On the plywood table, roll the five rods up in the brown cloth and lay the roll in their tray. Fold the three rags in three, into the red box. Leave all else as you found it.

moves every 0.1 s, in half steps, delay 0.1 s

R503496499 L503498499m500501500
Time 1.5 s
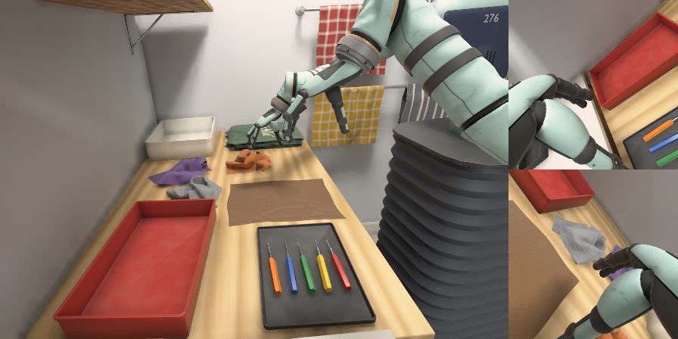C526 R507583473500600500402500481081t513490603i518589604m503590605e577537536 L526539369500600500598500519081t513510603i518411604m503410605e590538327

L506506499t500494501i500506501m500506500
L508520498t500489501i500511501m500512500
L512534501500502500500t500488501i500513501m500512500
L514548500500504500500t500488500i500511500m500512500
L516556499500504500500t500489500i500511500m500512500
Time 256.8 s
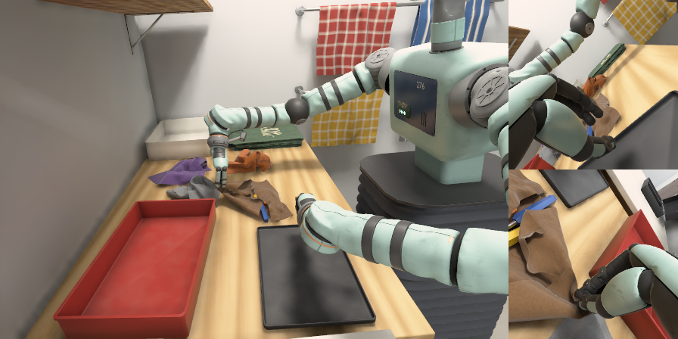C526 R472604447490600499506499400000t511533605i518540605m503541605e537564505 L527603398494586550510550414024t512479604i518442605m504442605e585560312

hold
hold
hold
hold
hold
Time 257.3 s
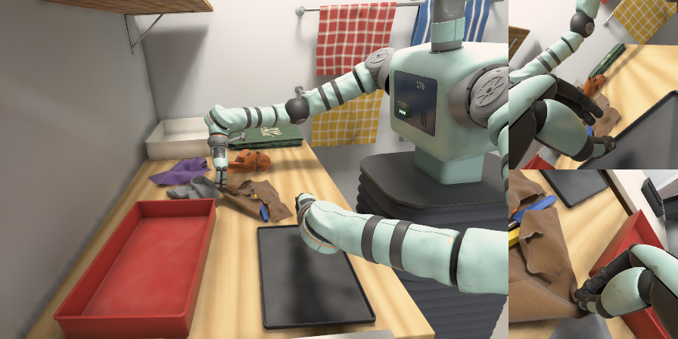C526 R472604447490600499506499400000t511533605i518540605m503541605e537564505 L527603398494586550510550414024t512479604i518442605m504442605e585560312

hold
hold
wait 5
R506492502
R510486502
R518480503501502498500
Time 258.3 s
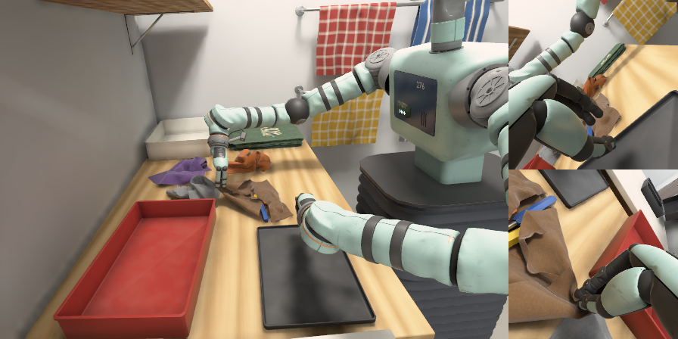C526 R473604447490599499506499400000t511533605i518540605m503541605e537565505 L527603398494586550510550414024t512479604i518442605m504442605e585560312

R520476502
R520476502499500497500
R522476503499500494500
R522476503
R522478503499500497500
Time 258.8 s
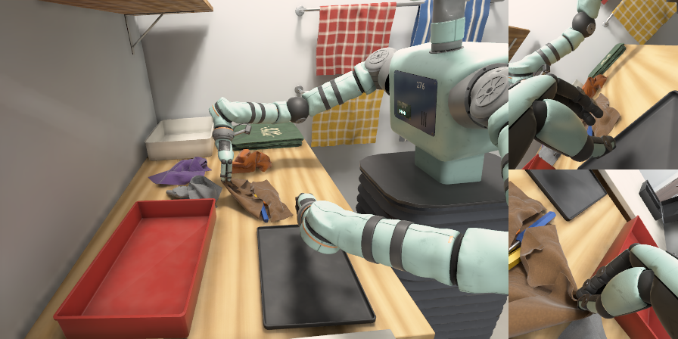C526 R477598448492600499505499400000t511533605i518540605m503541605e538564510 L527603398494586550510550414024t512479604i518442605m504442605e585560312

R523478502501500496500
R526480501
R526482501499498497500
R528484502501496496500
R529486501
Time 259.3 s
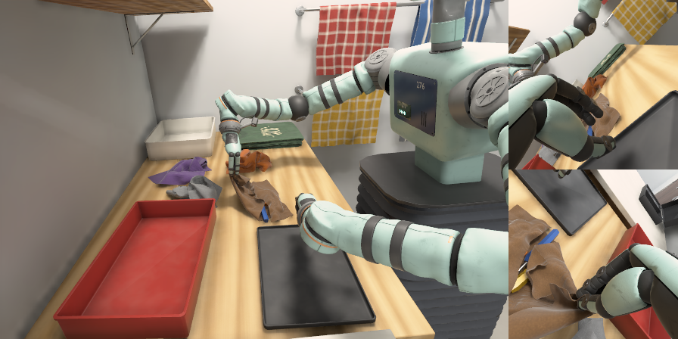C526 R484593448495600499505500400000t511533605i518540605m503541605e539564514 L527603398494586550510550414024t512479604i518442605m504442605e585560312

R529488501499498497500
R529488501501498496500
R529486501501498496500
R529484501499498497500
R527484499499498497500e504504505
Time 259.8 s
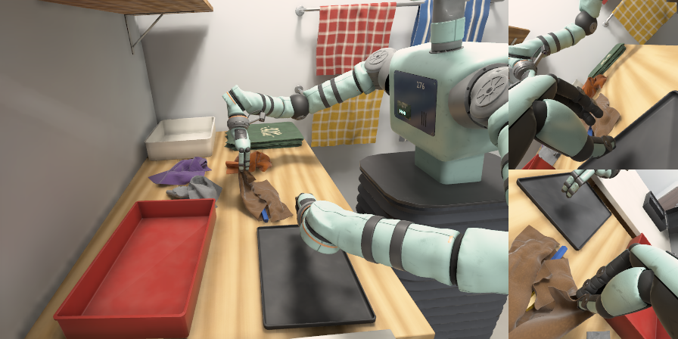C526 R491590448498600500507500400000t511533605i518540605m503541605e540564518 L527603398494586550510550414024t512479604i518442605m504442605e585560312

R526482501499498497500
R526482501
R524480500500496500500
R524478500
R524478500
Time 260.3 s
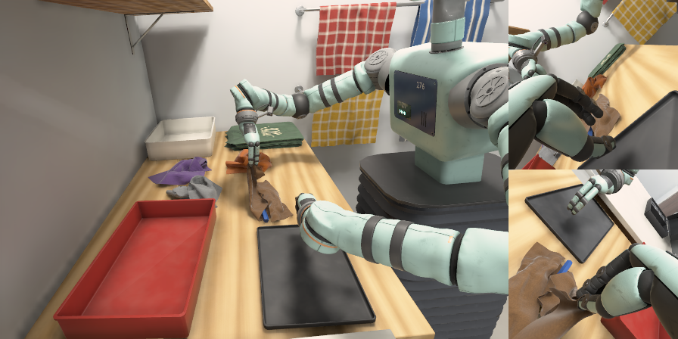C526 R498586447499600500509500400000t511533605i518540605m503541605e541564521 L527603398494586550510550414024t512479604i518442605m504442605e585560312

R524478500500498500500
R523478502
R522478500498498499500
R517482500
R513488502501498498500
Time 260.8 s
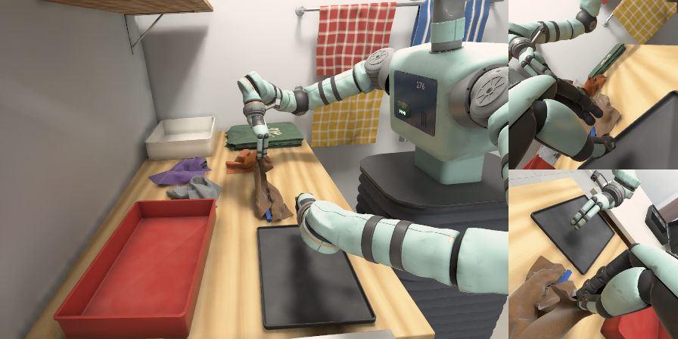C526 R505580447499600500511500401000t511533605i518540605m503541605e541561524 L527603398494586550510550414024t512479604i518442605m504442605e585560312

R509492501
hold
hold
hold
hold
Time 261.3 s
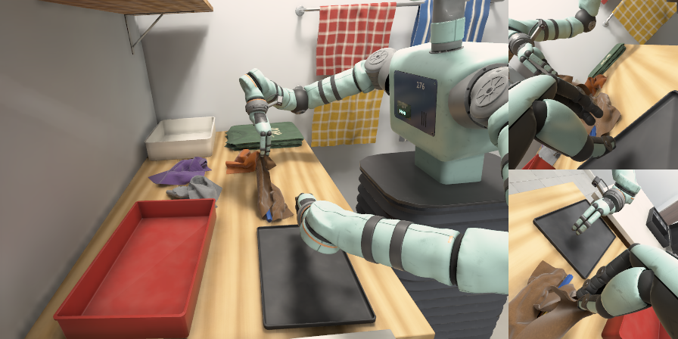C526 R506579447500600500512500401000t511533605i518540605m503541605e541560525 L527603398494586550510550414024t512479604i518442605m504442605e585560312

hold
hold
hold
hold
hold
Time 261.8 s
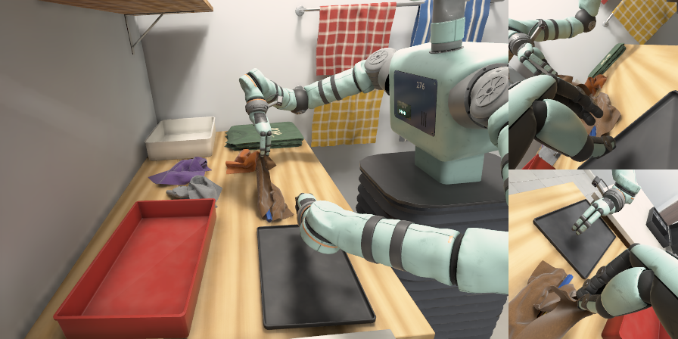C526 R506579447500600500512500401000t511533605i518540605m503541605e541560525 L527603398494586550510550414024t512479604i518442605m504442605e585560312

hold
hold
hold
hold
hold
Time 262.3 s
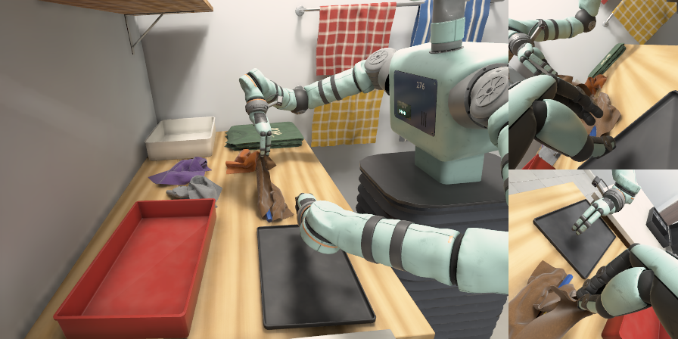C526 R506579447500600500512500401000t511533605i518540605m503541605e541560525 L527603398494586550510550414024t512479604i518442605m504442605e585560312

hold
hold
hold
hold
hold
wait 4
